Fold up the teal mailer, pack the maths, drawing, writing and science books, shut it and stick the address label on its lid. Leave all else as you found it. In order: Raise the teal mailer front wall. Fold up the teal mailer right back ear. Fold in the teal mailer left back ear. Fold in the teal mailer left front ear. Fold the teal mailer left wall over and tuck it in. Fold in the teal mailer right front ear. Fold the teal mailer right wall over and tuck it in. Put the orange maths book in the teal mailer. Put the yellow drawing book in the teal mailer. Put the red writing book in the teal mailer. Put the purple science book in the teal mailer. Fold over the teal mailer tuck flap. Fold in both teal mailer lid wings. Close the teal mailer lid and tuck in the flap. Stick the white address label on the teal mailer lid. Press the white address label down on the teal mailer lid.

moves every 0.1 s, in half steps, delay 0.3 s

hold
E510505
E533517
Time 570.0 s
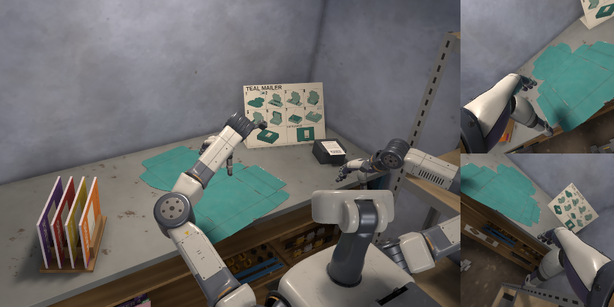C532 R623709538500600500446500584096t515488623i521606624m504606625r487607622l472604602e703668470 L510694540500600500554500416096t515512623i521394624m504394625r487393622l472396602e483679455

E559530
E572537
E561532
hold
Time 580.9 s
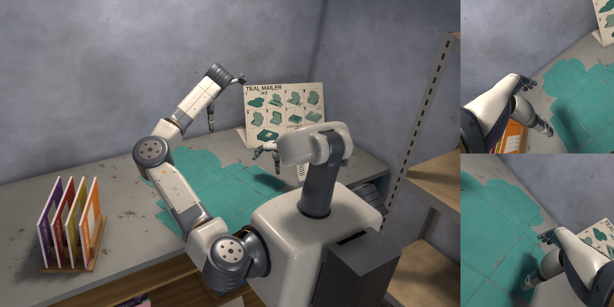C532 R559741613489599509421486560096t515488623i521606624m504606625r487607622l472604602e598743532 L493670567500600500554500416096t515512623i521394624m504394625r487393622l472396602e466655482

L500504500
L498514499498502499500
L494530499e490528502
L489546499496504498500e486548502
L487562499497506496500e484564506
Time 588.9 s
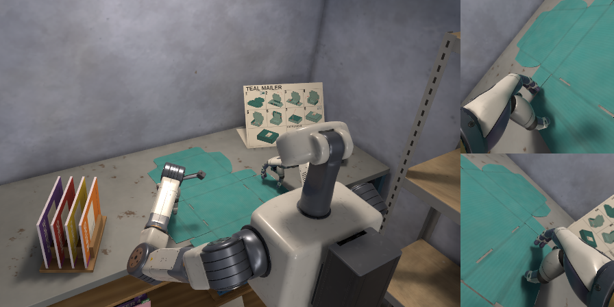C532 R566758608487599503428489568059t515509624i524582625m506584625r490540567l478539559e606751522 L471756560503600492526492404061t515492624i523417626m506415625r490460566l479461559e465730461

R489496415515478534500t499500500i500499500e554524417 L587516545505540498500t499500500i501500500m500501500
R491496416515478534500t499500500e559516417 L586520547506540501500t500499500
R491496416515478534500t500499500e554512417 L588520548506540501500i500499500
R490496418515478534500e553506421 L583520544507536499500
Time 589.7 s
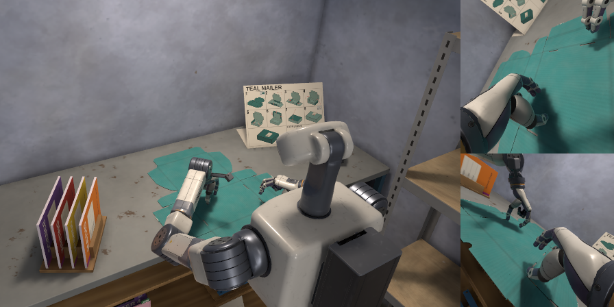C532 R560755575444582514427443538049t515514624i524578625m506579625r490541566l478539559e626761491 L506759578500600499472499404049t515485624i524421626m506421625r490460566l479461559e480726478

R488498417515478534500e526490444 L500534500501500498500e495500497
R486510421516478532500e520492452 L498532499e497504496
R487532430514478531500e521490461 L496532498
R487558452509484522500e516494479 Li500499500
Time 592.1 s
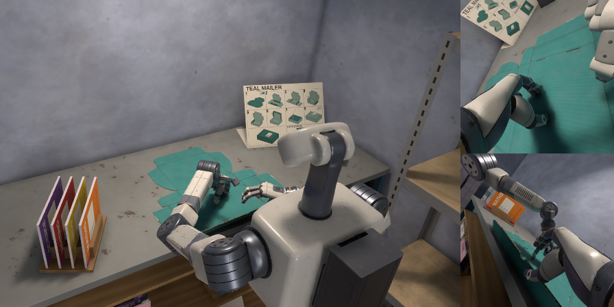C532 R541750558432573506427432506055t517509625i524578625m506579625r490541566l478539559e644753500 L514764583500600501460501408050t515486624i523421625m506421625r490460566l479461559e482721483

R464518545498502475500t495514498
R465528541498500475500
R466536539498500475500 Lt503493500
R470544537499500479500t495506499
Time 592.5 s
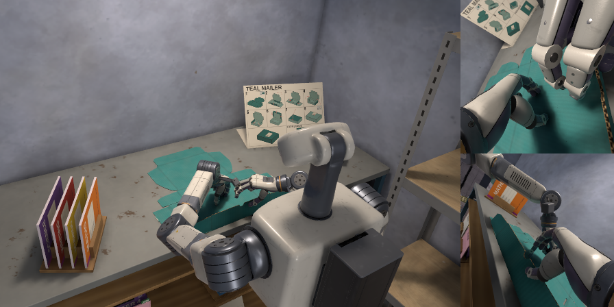C532 R535749565445584504417445507049t517514625i524578625m506579625r490541566l478539559e640750515 L514764583500600501460501408050t515486624i523421625m506421625r490460566l479461559e482721482

R476550533498500486500t495503499
R486540520500498496500t493503499
R498522504499498506500t490502500
R512500488501498516500t489501500
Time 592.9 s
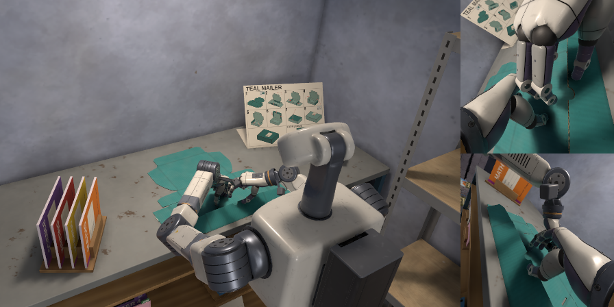C532 R530753571459591504409459509044t518520624i524578625m506579625r490541566l478539559e632747524 L514764582500600501460501408049t515486624i523421625m506421625r490460566l479461559e482721482

R521484479501498521500t490500501 Lt505495500
R530480474502500523500t492498500
R531484471502500525500t495496500
R532490469502500525500t497495500 Lm500499500
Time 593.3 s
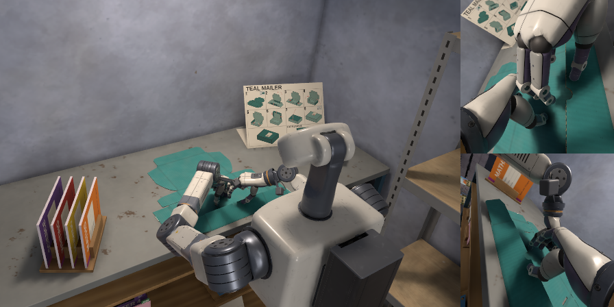C532 R530754571458591504410458509043t515521623i524578625m506579625r490541566l478539559e633747524 L514764582500600501460501408049t514485624i523421625m507421626r490460566l479461559e482721482

R532490469502498525500t500495501
R531480468501498522500t501496501
R527466471500498518500t502497501 Lt504493500
R518470480t503498500 Lm499499500
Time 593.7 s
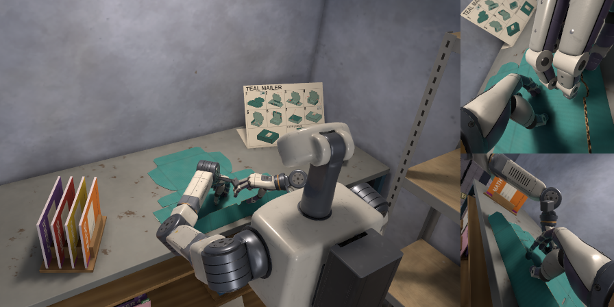C532 R536748564444583506417444508045t509519624i524578625m506579625r490541566l478539559e641749514 L514764583500600501460501408049t515486624i523421625m507422625r490460566l479461559e482721482

R507486494498500504500t504500500
R501500503t504501500
Lt504493501
Lm500500501
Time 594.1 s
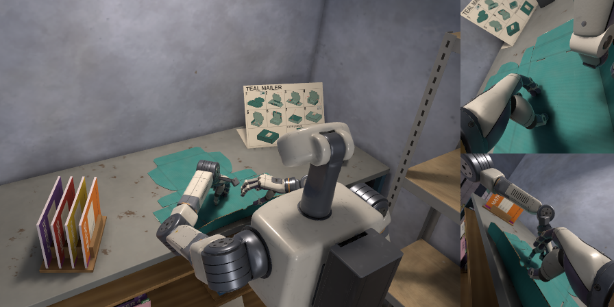C532 R541742558435576506425434506050t511514625i524578625m506579625r490541566l478539559e647750506 L514764582500600501460501408049t515486624i524421625m507421625r490460566l479461559e482721482

hold
Lt503493500
R498506508
R498508510 Lm501500500
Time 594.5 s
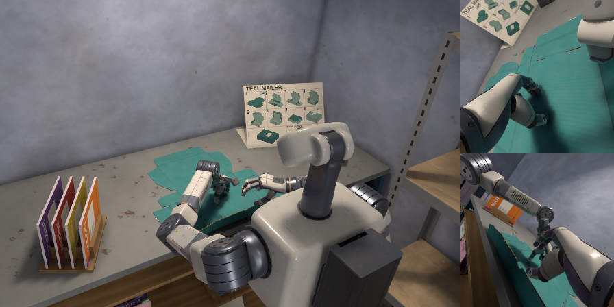C532 R541742558434575506425434507049t515515625i524578625m506579625r490541566l478539559e648750506 L514764583500600500460500408049t515485625i524421625m506421625r490460566l479461559e482721483

hold
hold
hold
R516504523500498500500 L499508497t501491499i500503500m500503500
R534502540500496500500 L502484496502496496500t501478496i499510499m499510498r500500497l500499498
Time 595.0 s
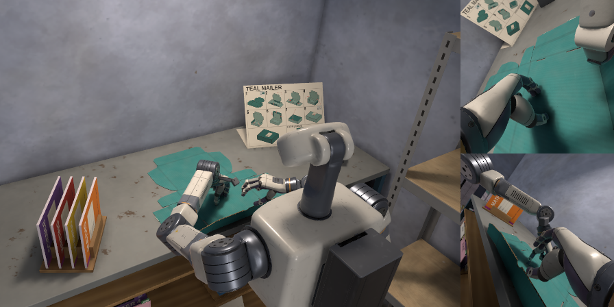C532 R541742558434575506425434507049t515515625i524578625m506579625r490541566l478539559e647750506 L514764583500600500460500408049t516485625i524421625m506421625r490460566l479461559e482721483

R557500562500494500500 L510456489505488494500t502466490i499517497m499517495l501500497
R571496571500494500500 L521436479506478492500t502473491i499516497m499516496r500500497l501499497
R582494576500494500500 L530436465508468488500t498517503i501494501m501495502r500500502l500500502
R582494578499492502500 L536448462509462486500r500500502l500500502
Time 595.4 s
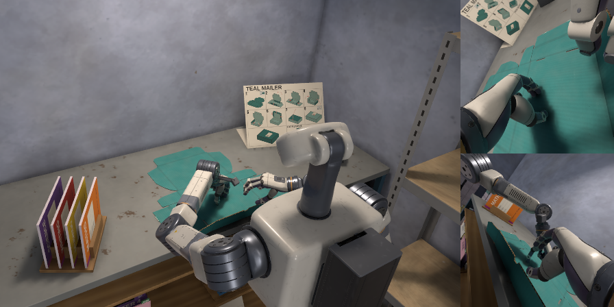C532 R544743562434575505425434506049t515515625i524578625m506579625r490541566l478539559e649749507 L514764582500600500461500408035t516475624i523425625m506425625r490460565l478461559e481721482

R561498559 L526468473505470489500t498524506r500500502
R528500531 Lm500497501r500500501l500500501
hold
hold
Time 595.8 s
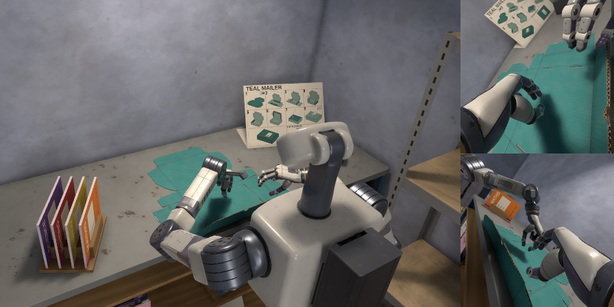C532 R559741576434575502425434503049t515515625i524578625m506579625r490541566l478539559e651745513 L519752577507600506480507402028t515472623i523429625m506429624r490460565l479461559e477725477

hold
hold
R545500559500494500500 L526476473504474491500
R579500614502486501500 L552454445510448483500
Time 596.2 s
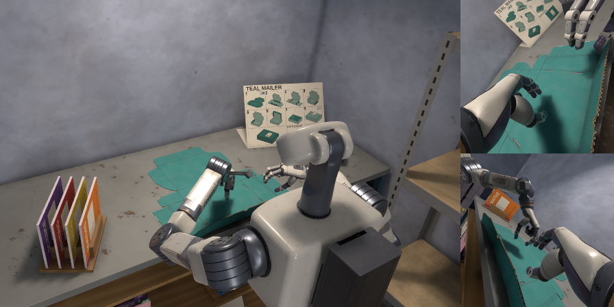C532 R562741580433575501425433502049t515515625i524578625m506579625r490541566l478539559e651744515 L521750575509599507486508401039t515480624i524426625m506426625r490460566l478461559e477726476

R548506624501484503500 L561456431514440480500
R471520586501486503500 L549478439512450484500
R411530558500488500500 L539496441509456486500
R393528545500490500500 L534502441507458486500
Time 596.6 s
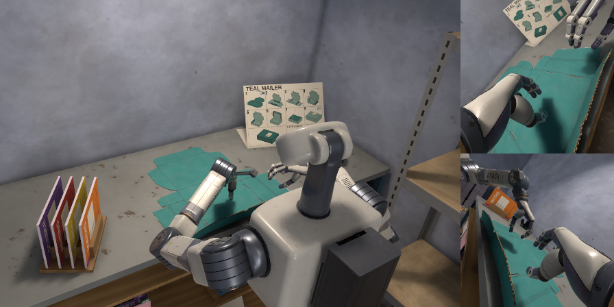C532 R569741590433575499425433499049t515515625i524578625m506579625r490541566l478539559e650740522 L525746571513599512502511401039t515480624i524426625m506426625r490460566l478461559e479730474

R394528538500490500500 L537510444507462486500
R401528537500492500500 L534516452506466487500
R419522531502494501500 L520534472503476493500
R436516523502496501500 L503550495502488496500e508520477
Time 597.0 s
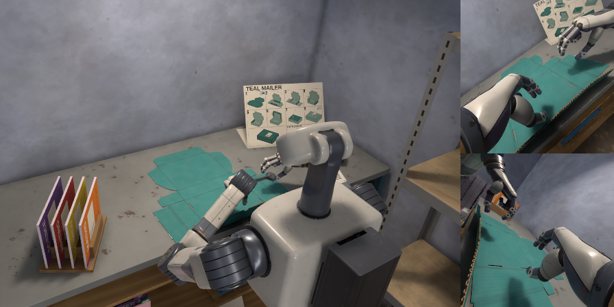C532 R558746603433573492427432492049t515515625i524578625m506579625r490541566l478539559e633736537 L534743559517596523534516408039t515480624i524426625m506426625r490460566l478461559e486739468

R463510513 L493562510e495512478
L491562514e494510480
L491556514e496510480
R503500499500500500500 L493552510e496510485
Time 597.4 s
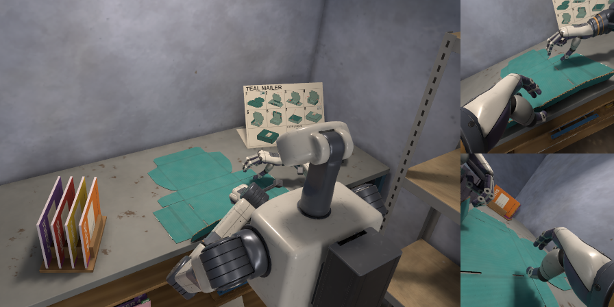C532 R543750609432573489428431488049t515515625i524578625m506579625r490541566l478539559e616731545 L538747553519594529550517415039t515480624i524426625m506426625r490460566l478461559e491746463

L495534506
hold
L497502501
L500500500
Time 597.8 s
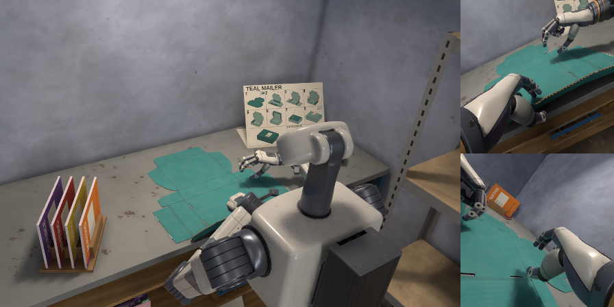C532 R540751610432573489428432488049t515515625i524578625m506579625r490541566l478539559e614730546 L536760556519594529551516415039t515480624i524426625m506426625r490460566l478461559e490748459

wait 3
R501498498
R502496496
hold
hold
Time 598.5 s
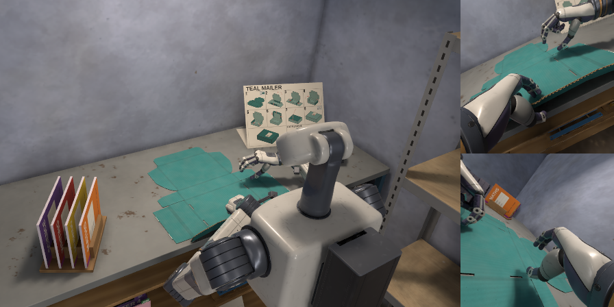C532 R540751610432573489428432488049t515515625i524578625m506579625r490541566l478539559e614731546 L536762556519594529551516415039t515480624i524426625m506426625r490460566l478461559e490748459

hold
L502500496t500494500i500504500m500505500
L503502493
L503502493t500495500i500504500m500505500
Lt500496500i500504500m500505500
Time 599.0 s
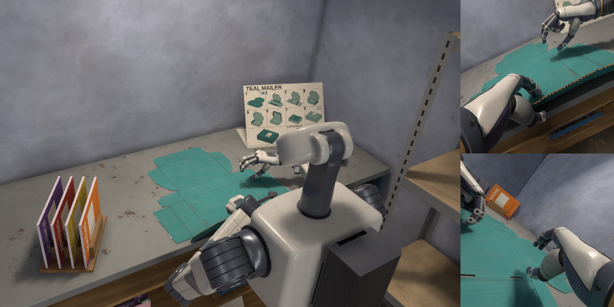C532 R540750610432573489428432488049t515515625i524578625m506579625r490541566l478539559e615731545 L536762556519594529551516415039t515480624i524426625m506426625r490460566l478461559e490748459

Lt500496500i500504500m500505500
Lt500496500i500504500m500505500
Lt500496500i500504500m500506500
Lt500496500i500504500m500506500
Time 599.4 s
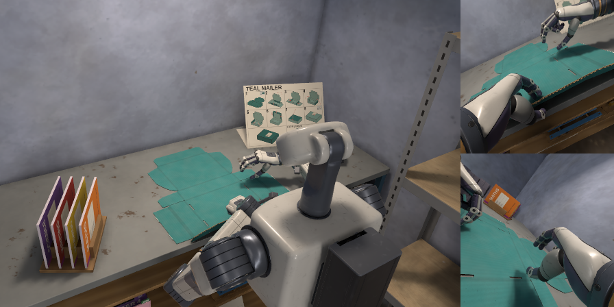C532 R540750610432573489428432488049t515515625i524578625m506579625r490541566l478539559e615731545 L536762555519594529551517415027t515474624i524431625m506432626r490460566l478461559e490749458

Lt500496500i500504500m500506500
L499500497t500495500i500504500m500506500
L494500484t500495500i500504500m500506500
L488500468t500495500i500504500m500501499
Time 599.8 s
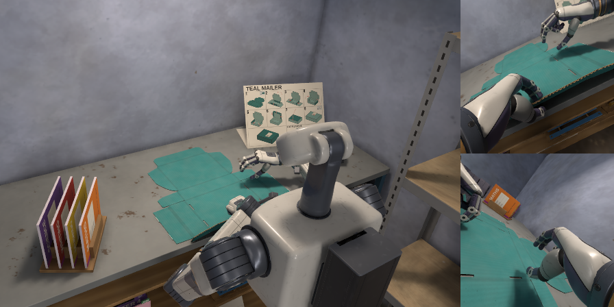C532 R540750610432573489428432488049t515515625i524578625m506579625r490541566l478539559e615731545 L536762555519594529551516415016t515469624i524436625m506440626r490460566l478461559e490749458

L485500457t500495500i500504500m500500499
L485500453t499495500i500505500
L483500452500502500500t499495500i500505500
L483500452t500500499i500505500
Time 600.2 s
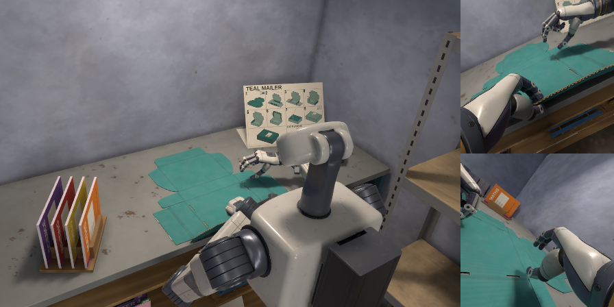C532 R540750610432573489428431488049t515515625i524578625m506579625r490541566l478539559e615731545 L535762553519594529551517415006t516463625i524441625m507445626r490460566l478461559e489749456

L482500454t501490497i499503499m500504498e473502463
R498500499 L484500455500502500500t503474489i497510496m499511495r500500497l501500498
L484500455t505460479i496516492m498517491
R500504500 L484500455t506458475i496519490m498518489r500500497l501500497
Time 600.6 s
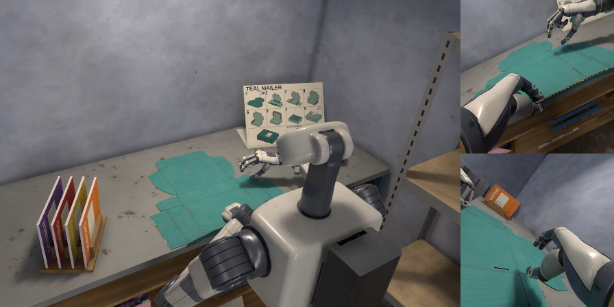C532 R540750610432573489428431488049t515515625i524578625m506579625r490541566l478539559e615731545 L532762543519594530550517415003t515462625i524445626m507443626r490460566l478461560e484751448

R500518500 L483500452t506458475r500500497
R500532500500498500500 L483500452i495517491l501500497
R498542499 L483500457498502499500r500500497
R500540500500496500500 L485500462i497519490m498517490l500500498
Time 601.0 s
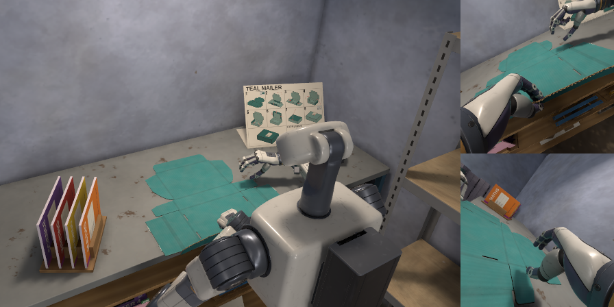C532 R540750609432573489428432488049t515515625i524578625m506579625r490541566l478539559e615731545 L529762535519594529549517414000t515460624i524448625m508446624r490458565l479461558e479752441

R501528498 L491500476
Li496518491r500500497l500500498
hold
L500500500
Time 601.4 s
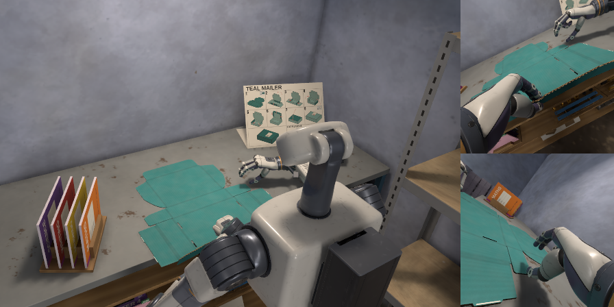C532 R540757609432573488428431487049t515515625i524578625m506579625r490541566l478539559e612730546 L525762526520594529548517414000t515459624i523447625m506447624r490458563l479461555e475752433

Lm498516491r500500497l500499498
R504500502501502498500 L498502499
R512502503 L500506500
R515502505500502500500 L500512500r500499498l500499499e495498497
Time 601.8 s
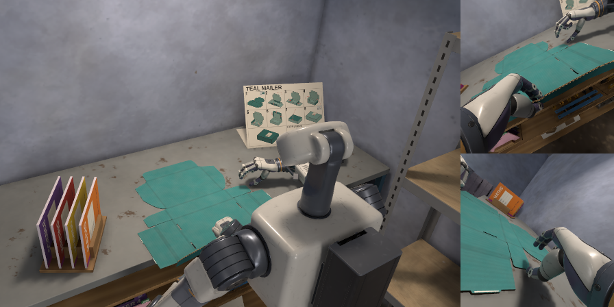C532 R540759609433573487429431486049t515515625i524578625m506579625r490541566l478539559e612730546 L525762525520594529548516414000t515459624i524447625m507447624r490457561l479460553e475752432

L500514500
R498502499 L499512502
R488500492
R477500487 L500506500
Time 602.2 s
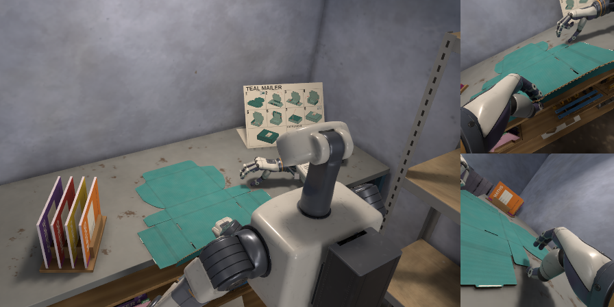C532 R542759610433573488428432487049t515515625i524578625m506579625r490541566l478539559e613730546 L525762525520594529548517414000t515459624i524447625m507447624r490456560l479459552e475752431

R465500486
R458502487
R461502488
R473500492
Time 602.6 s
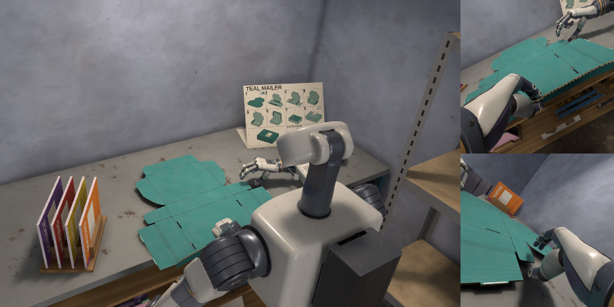C532 R540759608433573488428432487049t515515625i524578625m506579625r490541566l478539559e613732545 L525763525520594529548517414000t515459624i524447625m507447624r490455559l479459552e474751431

R486500496
L500502500500500500500
Rt500501499 L500498500
L500496500
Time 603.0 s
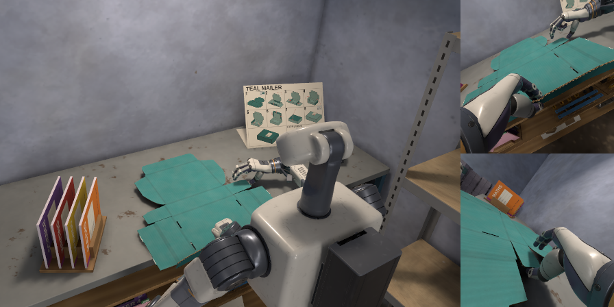C532 R533759606433573488428432487049t515514625i524578625m506579625r490541566l478539559e610733544 L525764525520594529548517414000t515459624i524447625m507447624r490455559l479459551e474752431

hold
hold
L500500500
hold
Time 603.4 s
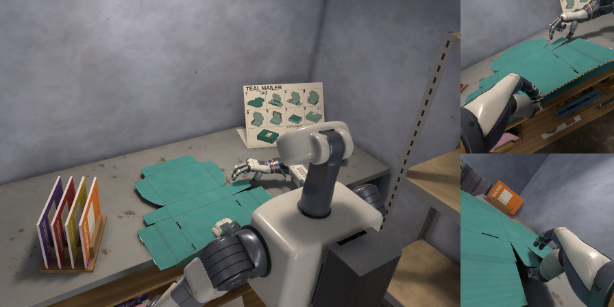C532 R533759606433573488428432487049t515515624i524578625m506579625r490541566l478539559e609733544 L525763525519594529548517414000t515459624i524447625m507447624r490455559l479459551e474751431

Lt504467483i496514493m498512494
Rt500500501 Lt501488496i498505498m499504498
Lt500501500i500499500m501499500r500500501
Rt501500501 Lt500503500i500497500m502497500r500500501
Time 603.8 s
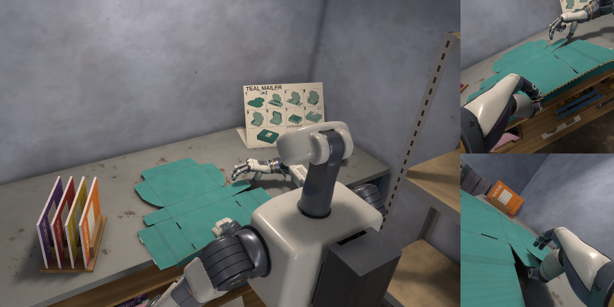C532 R533759606433573488428432487049t515515624i524578625m506579625r490541566l478539559e609733544 L525763525519594529548517414000t515459624i524447625m507447624r490455559l479459551e474751431

Lt500505500i500495500m501495500r500499500
Rt501501500 Lt500517499i501483500m501482500r500501501l500500503
Lt500524499i500478500m500476501r500503504l500501503
Lt500519500i499482500m500482501r500502503l500502506
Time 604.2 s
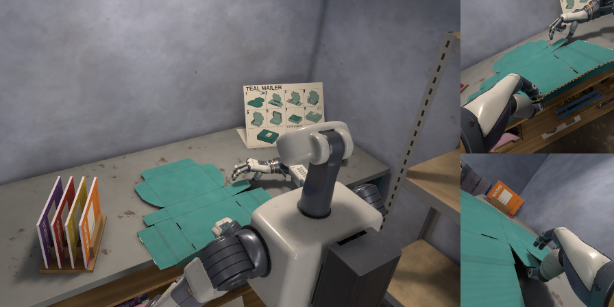C532 R533759606433573488428432487050t515514625i524578625m506579625r490541566l478539559e609733544 L525763525519594529548517414001t516462625i524445625m507445624r490455560l479459551e474751431

Lt500509500r500501502
Rt500501499 Lm499498500r500502503l500501504
hold
Lr500502502
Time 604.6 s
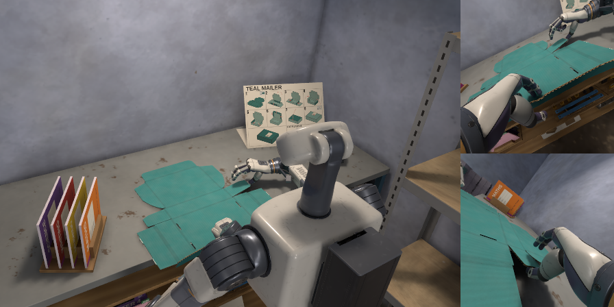C532 R533759606433573488428432487049t515515625i524578625m506579625r490541566l478539559e609733544 L525763525519594529548517414044t515483624i524424625m507423625r490457563l479460555e474751431

Lr500501501
L500498500
L501490498
L504470495
L506446492l501500501
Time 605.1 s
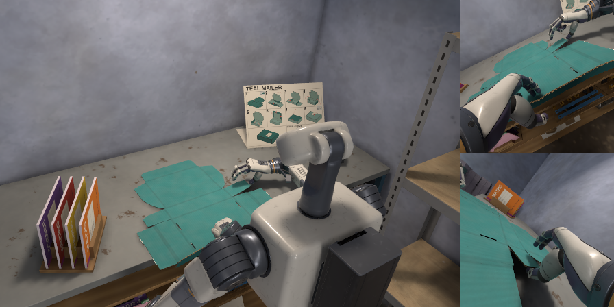C532 R533759606433573488428432487049t515515624i524578625m506579625r490541566l478539559e609733544 L525763525520594529548517414049t515485624i524422625m506421625r490460566l478461559e474751431

Rt499500501 L507422490
L503412493497502501500e501484560
L491430514487510505500
L475458535474518508500
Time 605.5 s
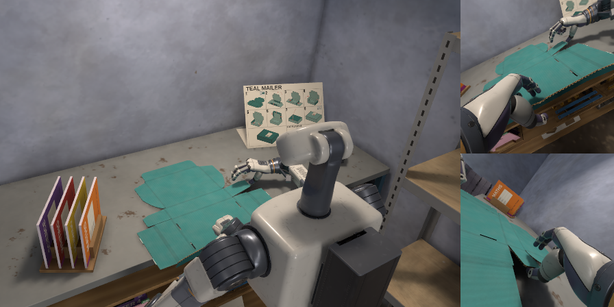C532 R533759606433573488428432487049t515515624i524578625m506579625r490541566l478539559e609733544 L526758524520594529548517414049t515485624i524422625m506421625r490460566l479461559e475751433

L463482551467524509500
Rt501501500 L458494556466526511500
L456502557468528512500
L457508555474530512500
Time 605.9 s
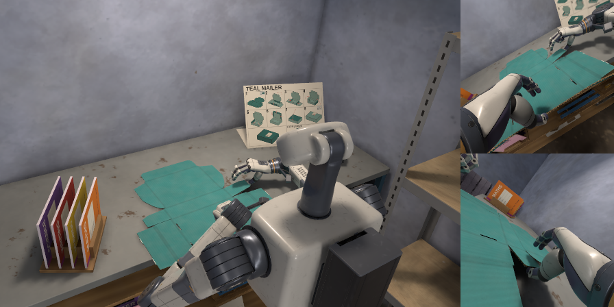C532 R533759606433573488428432487049t514514625i524578625m506579625r490541566l478539559e609733544 L524744525518596520542511410049t515485624i524421625m506421625r490460566l479461560e474747446

L456522552486534511500
Rt500501499 L457536548499538511500
L457548544508540511500
L462552539513540510500
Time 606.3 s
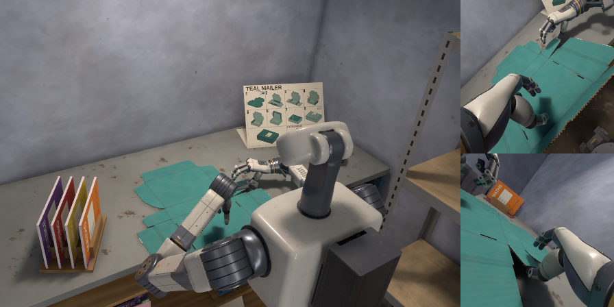C532 R533759606433573488428432487049t515515625i524578625m506579625r490541566l478539559e609733544 L516744535512599496524493403049t515485624i524421625m506421625r490460566l479461560e470737458

L467558533514534509500
L475564526512526508500
L484564515507516503500
L493558506
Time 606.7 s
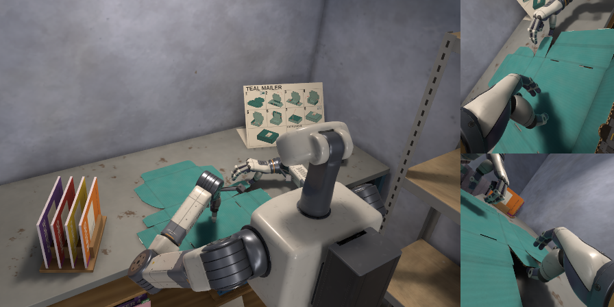C532 R533759606433573488428432487048t515515624i524578625m506579625r490541566l478539559e609733544 L507752544504600496499496400049t515485624i524421625m506421625r490460566l479461560e465734457

L498552499502502501500
L501548498
Rt501500501 L500548496t500499500
L497548496t500498501
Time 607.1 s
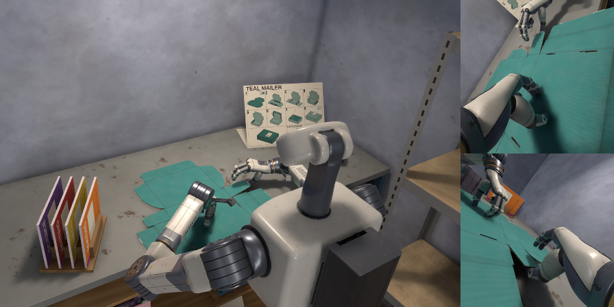C532 R533759606433573488428432487048t515515624i524578625m506579625r490541566l478539559e609733544 L504764548500600500486500401049t515485624i524421625m506421625r490460566l479461560e464737452

R495506506
Lt501494500i500502500m501502500r500500499l500500499
Lt501489500i500504500m500504500r500500497l500500497
R491498500499498497500i500495500m500495500 Lt501490500
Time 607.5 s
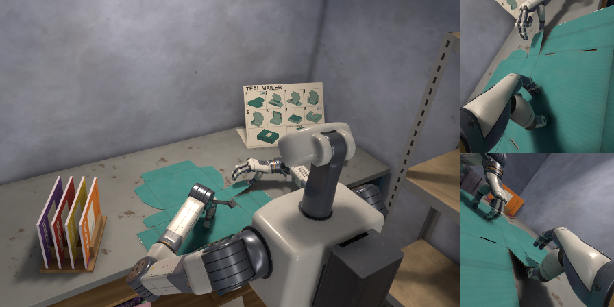C532 R533759605433573488428432487049t515514625i524578625m506579625r490541566l478539559e609733544 L504764549500600501485501401050t514487623i523422625m506421625r490460566l479461560e465737453

R481488493500494496500 Lr500500497l501500497
R474478490502490490500t500500499i500495500m500495500 Lt501491500i500503500m500501500r500500497l501499497
R472472489505486480500i500495500m500495500e498476519 Lt501492500i500502500m500499500r500500497
R472472489508484468500i500495500m500495500 Lt501494500l500499498
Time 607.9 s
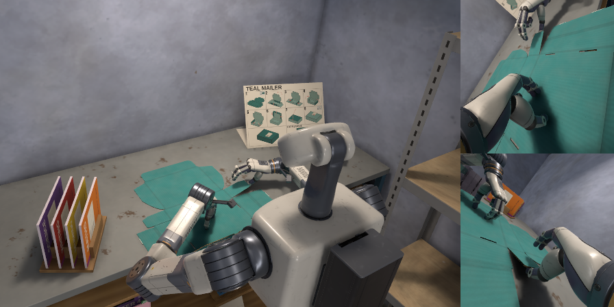C532 R533758605433573488428432487048t515514625i524577625m506578625r490541566l478539559e609733544 L504764549500600501485501401049t514487624i523422625m506424625r490460564l479461557e465737453

R472474489510484460500t500501500i500495500m500495500 Lt501495500i500501500m500498500r500499499
R470482488511484459500i500495500m500496500 Lt501496501l500500501
R472484489512484461500i500495500m500496500 Lr500499501
R472490489513486464500i500495500m500495500 Lt501494501
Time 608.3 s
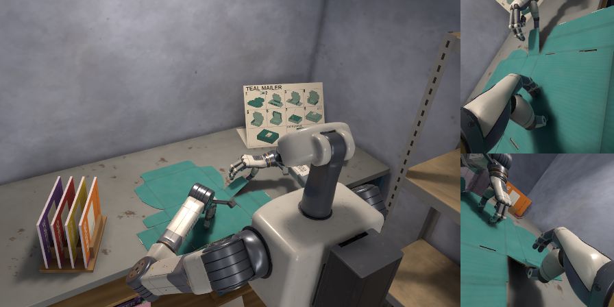C532 R529753602444581485422442478042t515514624i524570625m506571625r490541566l478539559e609730546 L504764549500600501485501401048t514487623i523422625m506425624r490460560l479460554e465737453

R473492487513488467500i500494500m500496500 Lt501493500i500502500m500500501
R475494488513488468500i500494500m500495500 Lm500501500r499500499l500500499
R476496489512488470500i500494500m500495500 Lt501492500
R477500492510490474500i500494500m500495500 Lr500499498
